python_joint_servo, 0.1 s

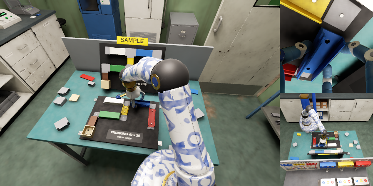R joints -27 39 10 94 -23 49 52, 506 243 899, 13 -15 -98, 99 -2 13, 48, tips 0 -34 146, 25 17 146, -26 17 146. Torso joints 532. Base. Camera 16 160 1553, 65 8 -76, 12 -99 0
arm.servo_j([-0.474, 0.672, 0.170, 1.639, -0.410, 0.860, 0.907])
arm.gripper.move(0.048)
arm.move_thumb(0.000, -0.034, 0.146)
arm.move_index(0.025, 0.017, 0.146)
arm.move_middle(-0.026, 0.017, 0.146)
torso.move(0.532)
base.move(0.000, 0.000, 0.000)

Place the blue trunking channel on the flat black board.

arm.servo_j([-0.475, 0.686, 0.166, 1.644, -0.413, 0.843, 0.911])
arm.gripper.move(0.033)
arm.move_thumb(0.000, -0.027, 0.145)
arm.move_index(0.024, 0.011, 0.145)
arm.move_middle(-0.026, 0.012, 0.146)
